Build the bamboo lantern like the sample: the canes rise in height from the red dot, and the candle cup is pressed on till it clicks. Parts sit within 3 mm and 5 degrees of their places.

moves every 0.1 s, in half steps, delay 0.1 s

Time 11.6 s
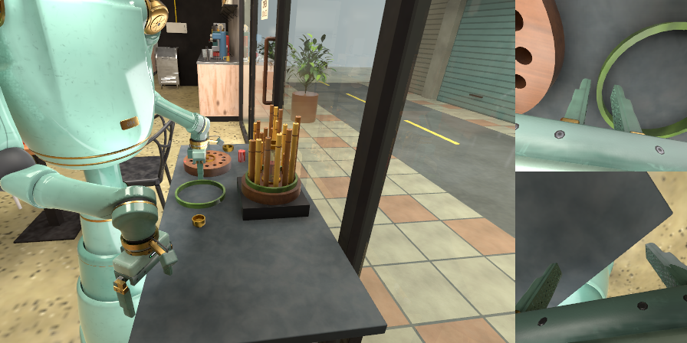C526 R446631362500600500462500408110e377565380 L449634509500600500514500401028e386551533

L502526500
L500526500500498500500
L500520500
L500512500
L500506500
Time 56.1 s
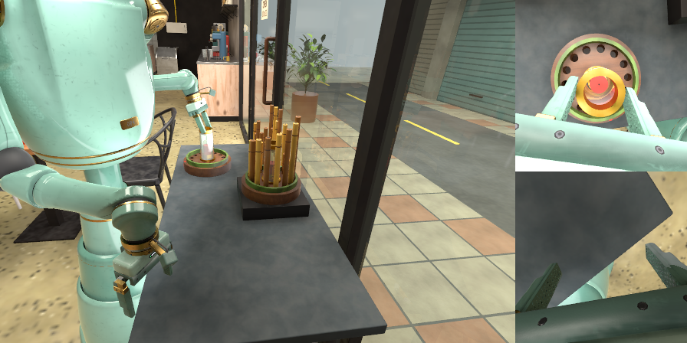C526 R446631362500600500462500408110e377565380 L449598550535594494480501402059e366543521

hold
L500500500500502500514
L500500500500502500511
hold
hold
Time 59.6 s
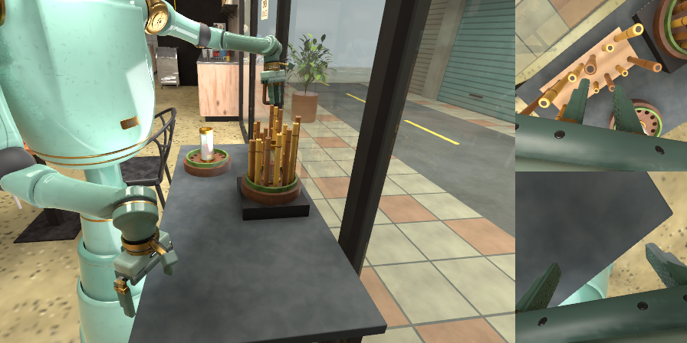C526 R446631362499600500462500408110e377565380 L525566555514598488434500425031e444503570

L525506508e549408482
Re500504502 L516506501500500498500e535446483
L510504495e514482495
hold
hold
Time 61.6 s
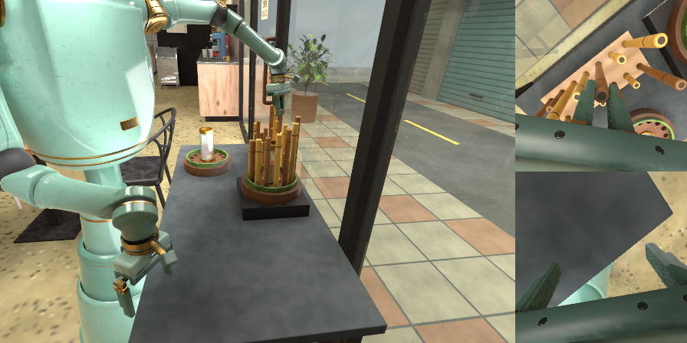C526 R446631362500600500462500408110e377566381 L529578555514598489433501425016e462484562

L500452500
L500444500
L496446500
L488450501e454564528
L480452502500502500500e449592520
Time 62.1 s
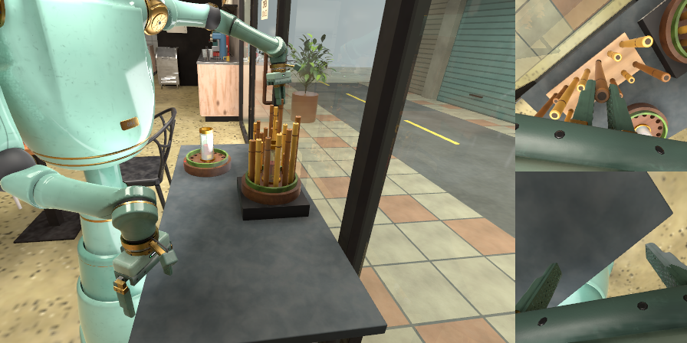C526 R446631362500600500462500408110e377566381 L529566555514598489433501426016e455486567

L459440509500504500500
L439426515500506500500
L419428520500512502500
L409440517500516502500
L399460516500518502500
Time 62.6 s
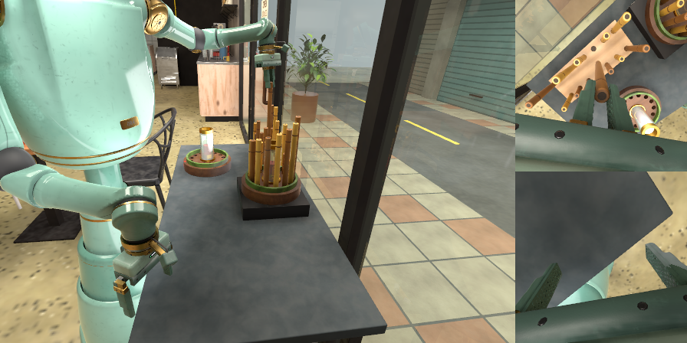C526 R446631362500600500462500408110e377565380 L515549558514598487428501430016e438508571

L391480514500520502500
L387498513500520504500
L386512511500518504500
L388520509500518502500
L388524509500520502500e402534473
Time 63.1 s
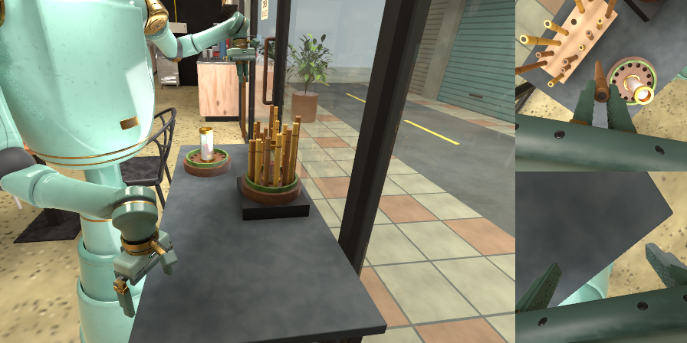C526 R446631362500600500462500408110e377565380 L486547562512598486418501443016e415518571

L388522509500520502500e403532465
L386520509500520502500e403522461
L386516507500520502500e402514455
L386514501500518502500e406510449
L389514487500518502500e407510439
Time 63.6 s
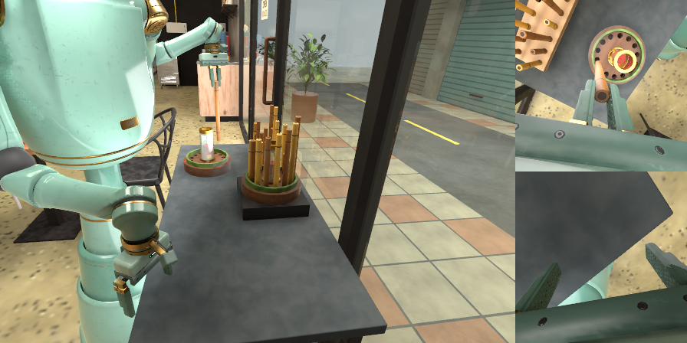C526 R446630362500600500462500408110e377565380 L457553564509598485409502458016e388526561

L395518470500518502500e411506433
L408522457498514502500e422508428
L424524452498508502500e438514425
L447522460
L468522474
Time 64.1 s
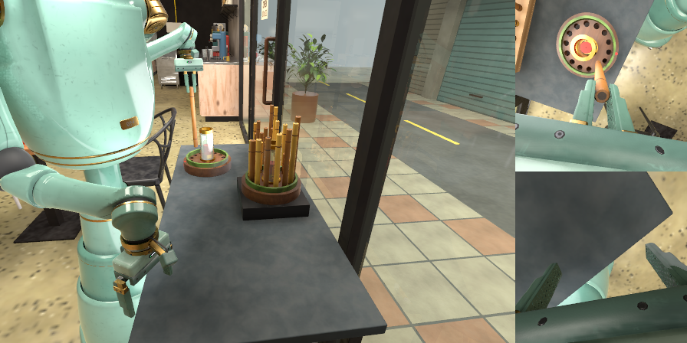C526 R446631362500600500462500408110e377565380 L433559555507598484405502468016e367530542

L485528487e488510471
L496536496
L498534500
L500526498
L500512498
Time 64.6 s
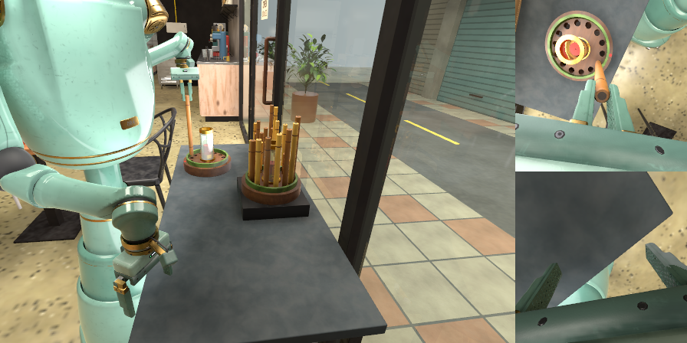C526 R446631362500600500462500408110e377565380 L430567552506598483405501469016e365535532

hold
hold
L500500500
L498502502
L498506502
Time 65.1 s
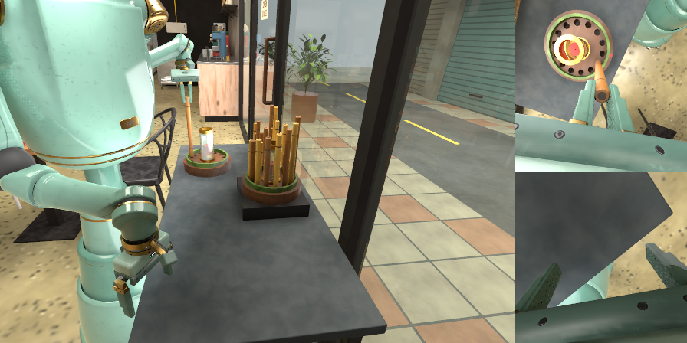C526 R446631362500600500462500408110e377565380 L430568552506598484405501469016e365537531

L498508502
L498510500
L500510500e498498498
L500510500e496496500
L500508502
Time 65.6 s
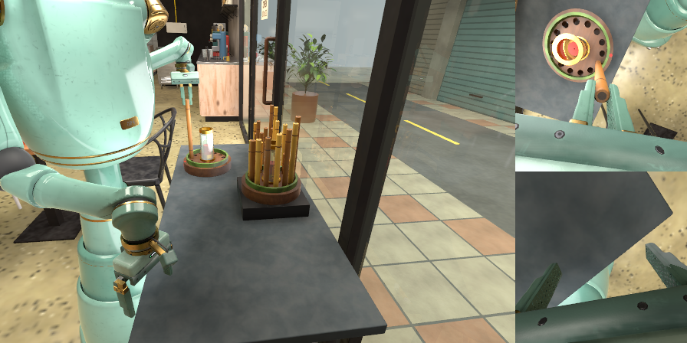C526 R446631362500600500462500408110e377565380 L430571552506598484405501469016e365538529

L500510500
L500510500
L500510500
L500510500
L500510500
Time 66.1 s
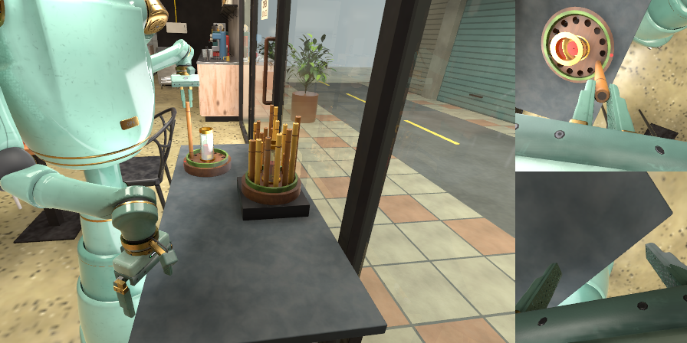C526 R446631362500600500462500408110e377565380 L430573552506598484405501469016e366540527

L500510500
L500510500e500502494
L500510500e498498498
L500510500e498500498
L500510500
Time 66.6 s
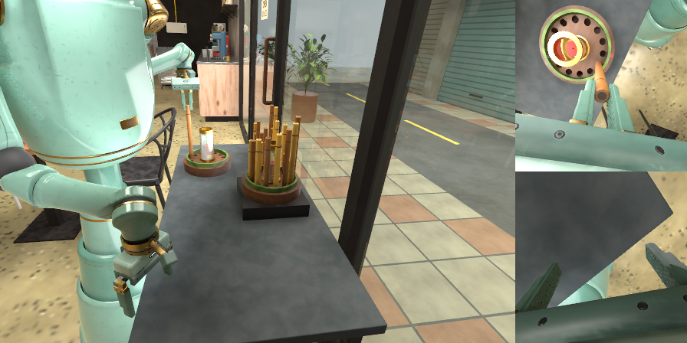C526 R446631362499600500462500408110e377565380 L430576553506598484405501468016e366541526

L500508500
hold
hold
hold
L500500500500500500515
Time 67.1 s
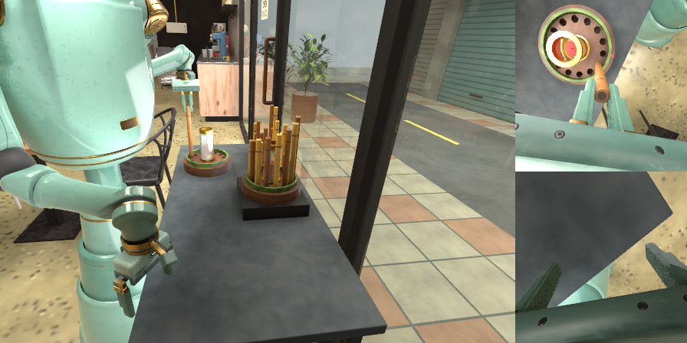C526 R446631362500600500462500408110e377565380 L430578553506598484405501468016e367542525

L500500500500500500508
hold
hold
L500488500
L500468500
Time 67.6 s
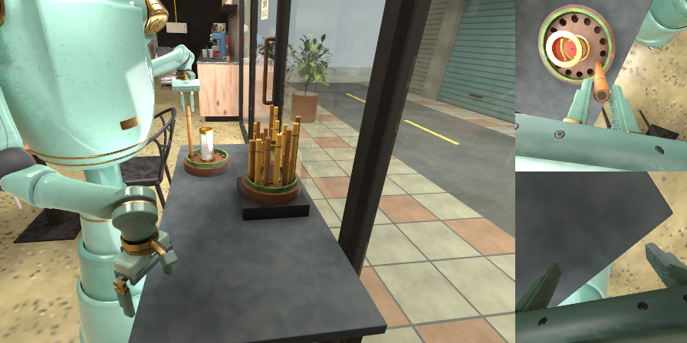C526 R446631362500600500462500408110e377565380 L430578552506598483405501468024e367542525

L502458502
L504464502
L523470506500500500507
L551468512e529478566
L576468520e553480586
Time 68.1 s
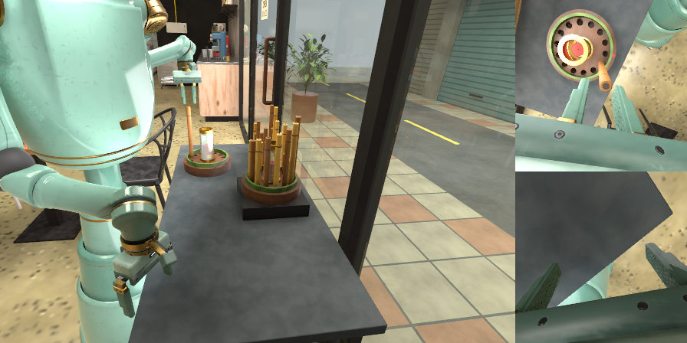C526 R446631362500600500462500408110e377565380 L433568553506599484405501468031e364534534

L592470525500496500500e571478593
L600474526500494500500e583480586
L602480528500492498500
L604492528500492498500
L606504528500494498500
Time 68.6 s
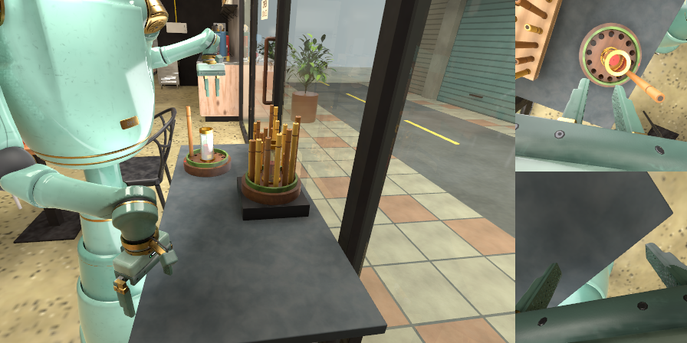C526 R446631362499600500462500408110e377565380 L459562560507598484407500464031e384528557

L606510528500494498500e600508528
L605512530502492498500e600510518
L605512530502492498500e599506512
L605512530502494498500e601500508
L605512530502494498500e600494502
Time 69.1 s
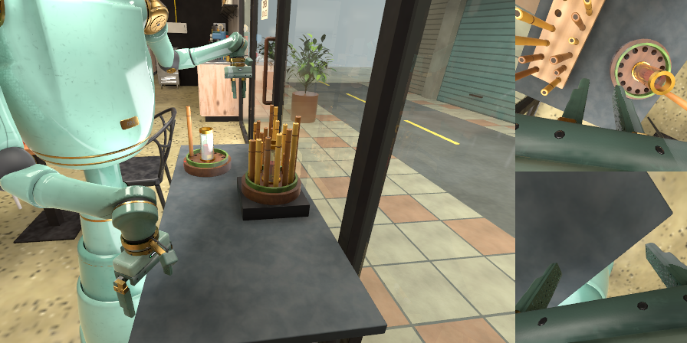C526 R446631362500600500462500408110e377565380 L487565568507598484409500459031e411528565

L605514530502492498500e600490496
L604516528502492498500
L604516528502494498500
L596514527502496498500
L578512524
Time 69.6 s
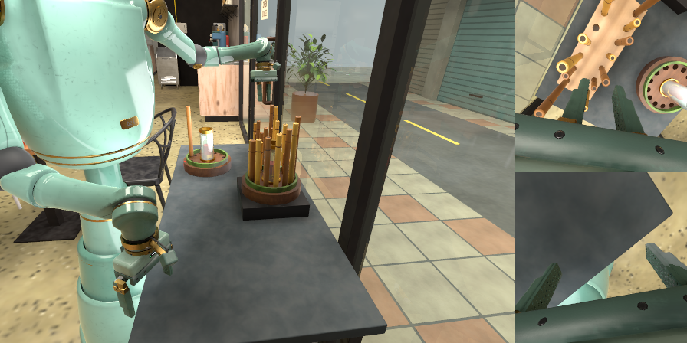C526 R446631362499600500462500408110e377565380 L515569576507599484411499454031e439523565

L558512518502498496500
L537510509
L520508504
hold
hold
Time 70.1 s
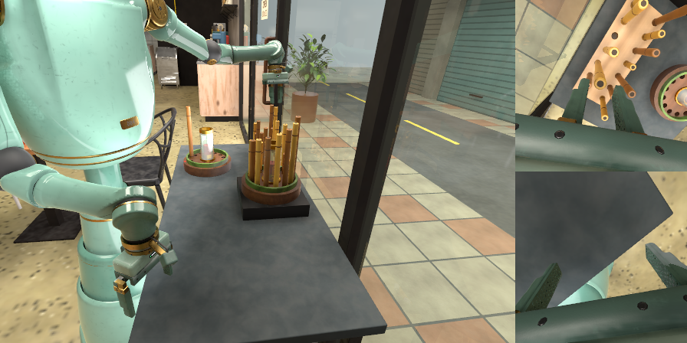C526 R446631362499600500462500408110e377565380 L526571579509598485412500453031e454518560

hold
L500514498
L500528498
L500538498
L500540500
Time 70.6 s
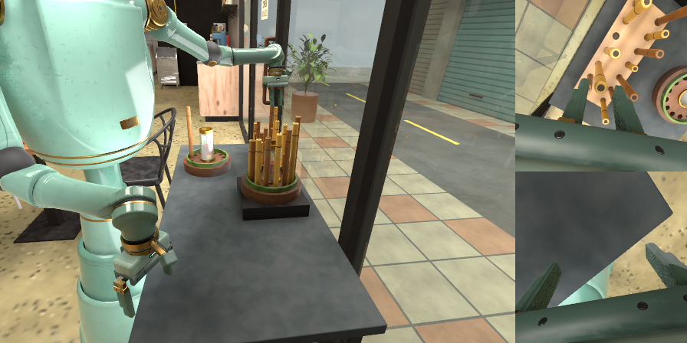C526 R446631362500600500462500408110e377565380 L526575579509598485412501453031e454520559

L498532500
L498518500
L500508500
hold
hold
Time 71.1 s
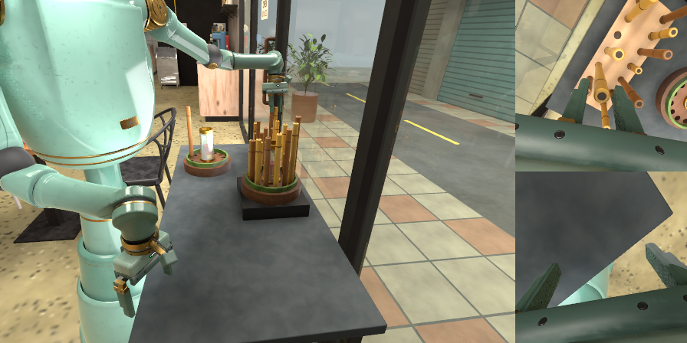C526 R446631362500600500462500408110e377565380 L526581579509598485412501453031e455522557

L498498500500500500469
hold
hold
hold
L500496500
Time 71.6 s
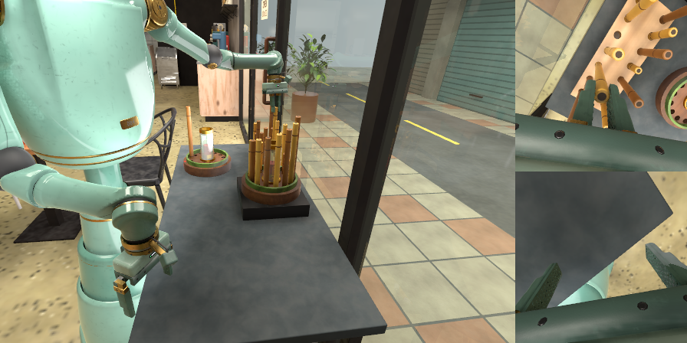C526 R446631362499600500462500408110e377565380 L526581579509598485412501453016e455522557

L500474500
L500452500
L498444500
L498448498
L496454494
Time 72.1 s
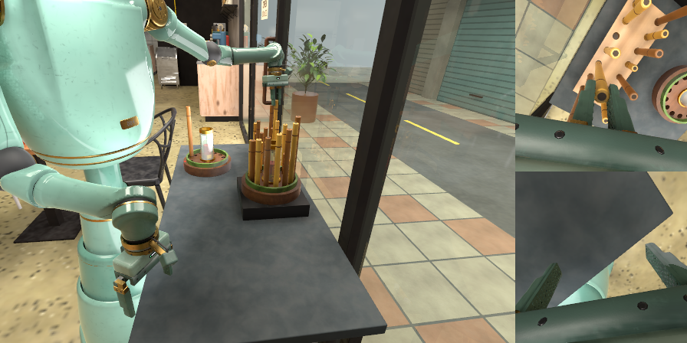C526 R446631362500600500462500408110e377565380 L526572579509599485412501453016e454519559

L487456489
L470444478e462494523
L453430466500502500500e448496528
L437428461498504502500e440498527
L425436462498506502500
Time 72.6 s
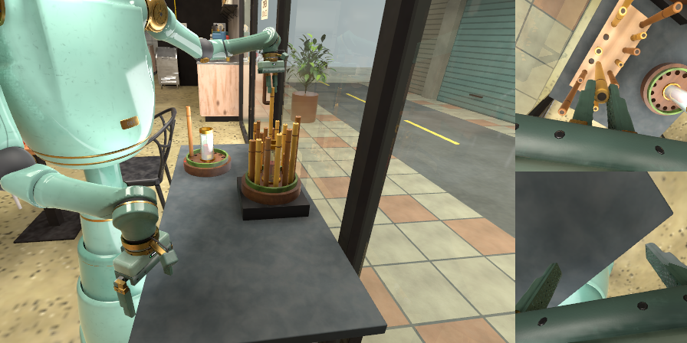C526 R446631362499600500462500408110e377565380 L519557573510599486412502453016e446517565

L413454467498508502500
L404472471498508502500
L396492480498506502500
L391506486498506502500
L391516494498508504500e398512498
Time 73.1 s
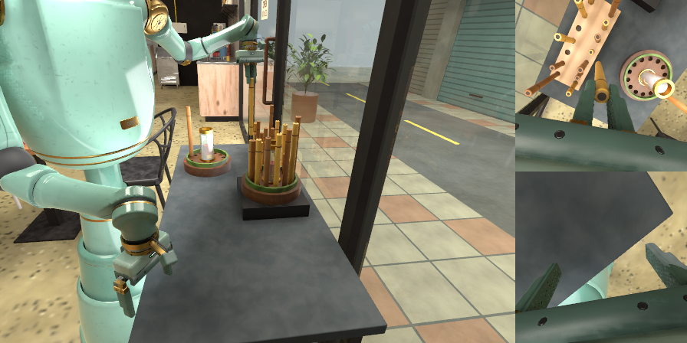C526 R446631362499600500462500408110e377565380 L494549566509598485409502458016e425521569

L392520500498508504500
L392520502498506502500
L392520502498506502500
L393524496500506502500e406524457
L395526488500506502500e407528445
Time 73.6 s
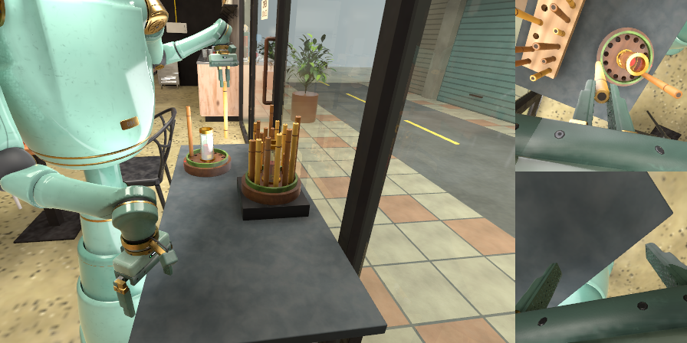C526 R446631362500600500462500408110e377565380 L466554566507599484407501464016e398525565

L396526482498506500500e409526437
L396528480498506502500
L404528479
L418526482e433506435
L441522487500502500500
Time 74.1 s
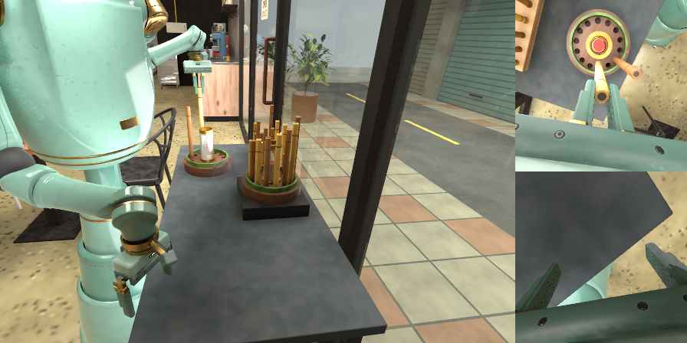C526 R446630362500600500462500408110e377565380 L440561561506599484405501468016e374532548

L463520493
L482528497
L494538498
L500534498e507518483
L500524498e501508492
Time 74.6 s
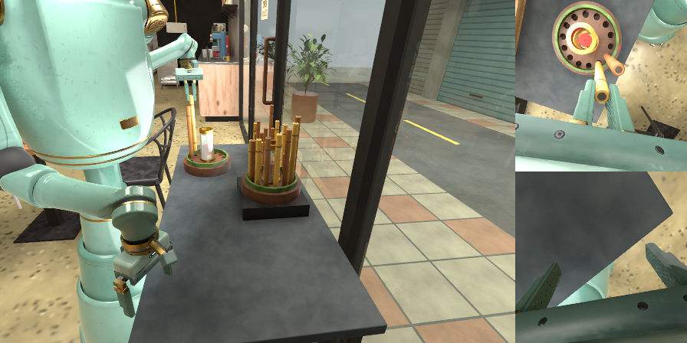C526 R446631362500600500462500408110e377565380 L433569560506599484405501469016e369537536

L500512500500500500500
L500504500
hold
hold
L500500500
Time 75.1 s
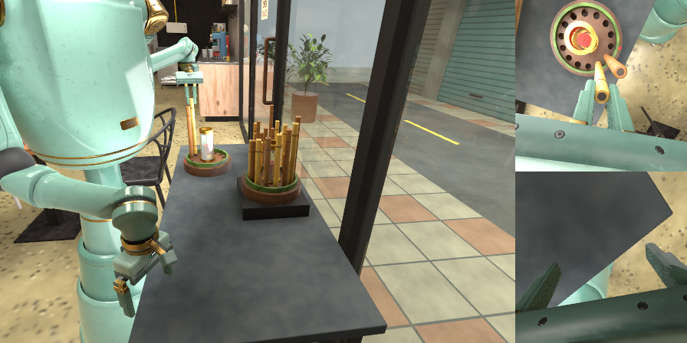C526 R446631362500600500462500408110e377565381 L433571560506599484405501469016e369538535

L498504500
L498508500
L500508500
L500510500
L500510500
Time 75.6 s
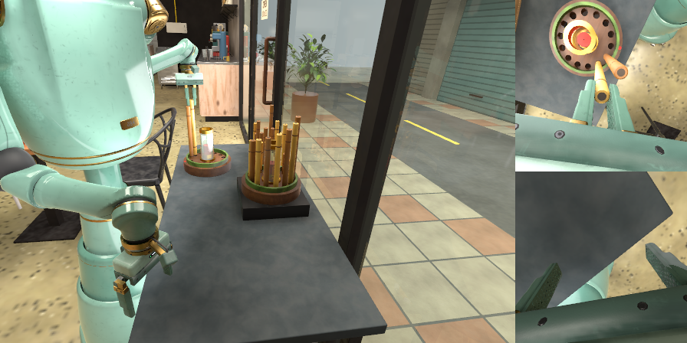C526 R446631362500600500462500408110e377565381 L433573560506599484405501469016e369539534

L500510500e498500496
L498510500e496494500
L498510500
L500510500
L500510500
